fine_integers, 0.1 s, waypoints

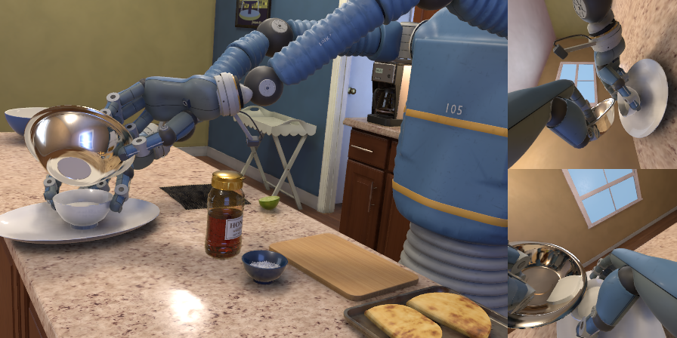R 1065 -200 978, 52 65 -56, 78 -63 0, 112, tips 26 -1 198, 42 141 199, 11 134 199, -19 69 90. L 1019 -94 1112, 83 23 -51, -38 90 -22, 0, tips 27 -58 197, 37 -81 199, 7 -83 199, -22 -95 193. Camera 1380 940 1352, -53 -81 -24, -84 53 7
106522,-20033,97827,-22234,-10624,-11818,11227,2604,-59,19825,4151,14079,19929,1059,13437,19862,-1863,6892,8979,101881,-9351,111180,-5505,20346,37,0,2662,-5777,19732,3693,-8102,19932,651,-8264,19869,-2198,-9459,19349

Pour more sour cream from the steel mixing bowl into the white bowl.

106557,-20042,97844,-22252,-10635,-11802,9828,2722,842,19940,4009,13368,19942,1076,13164,19814,-1859,6855,8981,102497,-8092,110290,-6563,21059,-1382,0,2848,-8582,18734,3600,-6265,19185,715,-7656,19527,-2152,-9181,19227
